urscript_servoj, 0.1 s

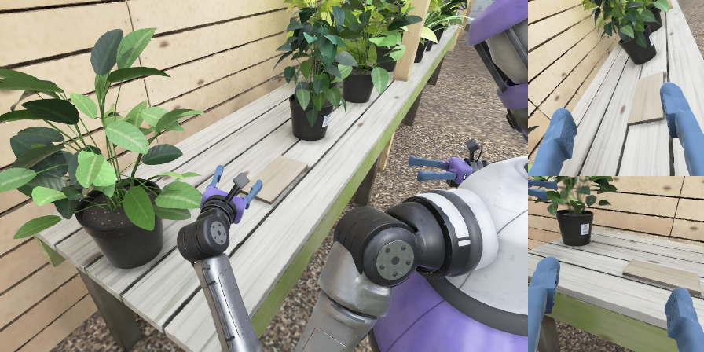R joints -1 16 -4 137 -104 63 -26, 388 -86 244, 41 91 -7, 89 -42 -19, 100. L joints -23 27 59 136 100 -62 131, 358 422 301, 90 -42 -9, -43 -86 -27, 81. Torso joints 236. Camera -227 489 720, 80 -18 -57, -21 -98 0
servoj([-0.0138, 0.2839, -0.0636, 2.3856, -1.8065, 1.0920, -0.4480]) # right
rq_move(0) # right
servoj([-0.4078, 0.4706, 1.0363, 2.3674, 1.7367, -1.0800, 2.2836]) # left
rq_move(48) # left
set_torso([0.236])

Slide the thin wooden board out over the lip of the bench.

servoj([-0.3678, 0.5213, 0.8589, 2.3504, 1.5473, -0.9992, 2.2251]) # left
rq_move(150) # left
